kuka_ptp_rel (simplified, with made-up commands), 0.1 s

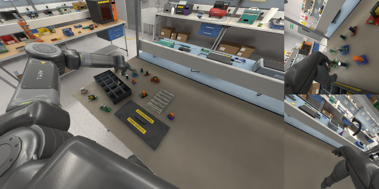R joints 138 84 -108 121 -104 95 -120, 381 -417 1175, 0 0 -100, 88 -48 0, 96, tips 15 -12 123, 21 106 124, 4 106 125, -13 107 122, -28 104 102. L joints 101 53 -123 86 45 -50 58, 594 425 942, 6 37 -93, -99 -8 -10, 14, tips 15 -26 124, 16 -68 125, 6 -43 74, -10 -40 66, -21 -39 59. Torso joints 334. Base. Head 23 49. Camera 70 31 1421, 59 26 -76, 40 -92 -1

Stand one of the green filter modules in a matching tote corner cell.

R: PTP_REL {A1 -0.29, A2 0.16, A3 -0.23, A4 0.20, A5 -0.28, A6 -0.32, A7 0.14}
L: PTP_REL {A1 -1.80, A2 -0.47, A3 1.53, A4 -2.67, A5 2.26, A6 3.72, A7 -8.80}
L: GRIP(15.0)
SET_torso({t1 2.6})
